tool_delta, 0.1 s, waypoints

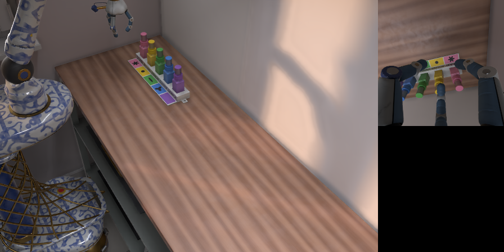R -306 878 1553, -1 100 0, 21 0 98, 59, tips 0 -38 146, 33 19 147, -32 19 146. Base. Camera 1110, 0 69 73, 100 -1 0

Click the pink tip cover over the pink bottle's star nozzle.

done
